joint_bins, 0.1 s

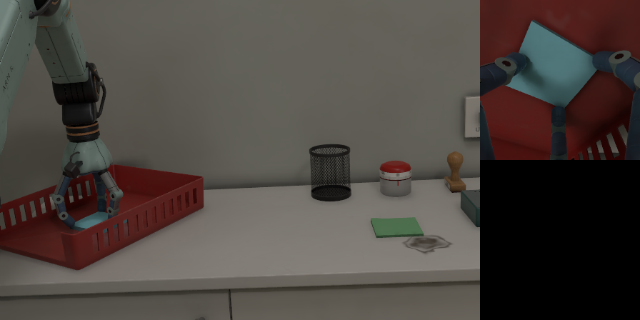R joints -47 36 86 -10 50 -52, 365 418 25, 1 1 -100, -26 96 1, 77, tips 0 -47 146, 40 21 147, -42 22 146. Torso joints 177. Camera -207 -698 440, 62 74 -26, 75 -66 -7

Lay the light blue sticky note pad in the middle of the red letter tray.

128 127 128 128 129 128 112 128 124 129 132 131 130 124 130 130 128
